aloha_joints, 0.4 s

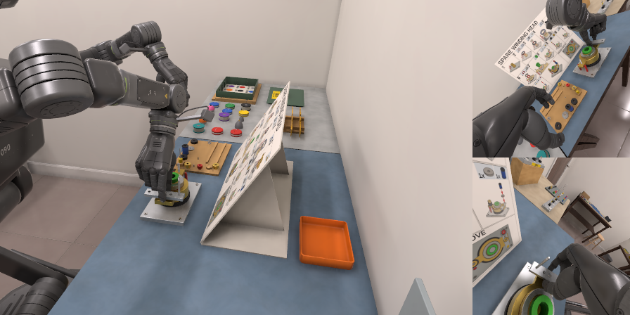R joints 125 3 -121 86 113 -103 167, 471 -78 73, 0 -3 -100, -14 -99 3, 9, tips 15 29 124, 15 63 126, 7 45 62, -10 43 56, -22 42 51. L joints 92 76 -60 121 94 -75 11, 434 274 161, 0 0 -100, -81 58 0, 61, tips 15 -9 124, 24 -85 126, 6 -85 125, -10 -40 66, -21 -40 59. Torso joints 192. Base. Camera 619 -703 533, 2 87 -50, 100 -1 3
[1.608, 1.322, -1.041, 2.111, 1.645, -1.310, 0.191, 0.63, 0.015, -0.009, 0.124, 0.024, -0.085, 0.126, 0.006, -0.085, 0.125, -0.010, -0.040, 0.066, -0.021, -0.040, 0.059, 2.182, 0.053, -2.116, 1.502, 1.966, -1.799, 2.921, 0.10, 0.015, 0.029, 0.124, 0.015, 0.063, 0.126, 0.007, 0.045, 0.062, -0.010, 0.043, 0.056, -0.022, 0.042, 0.051, 0.192, 0.000, 0.000, 0.000]

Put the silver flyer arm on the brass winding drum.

[1.609, 1.322, -1.041, 2.111, 1.645, -1.311, 0.191, 0.63, 0.015, -0.009, 0.124, 0.024, -0.085, 0.126, 0.006, -0.085, 0.125, -0.010, -0.040, 0.066, -0.022, -0.040, 0.059, 2.181, 0.051, -2.117, 1.502, 1.966, -1.798, 2.922, 0.17, 0.015, 0.023, 0.124, 0.014, 0.067, 0.125, 0.006, 0.045, 0.062, -0.011, 0.044, 0.056, -0.021, 0.041, 0.051, 0.192, 0.000, 0.000, 0.000]
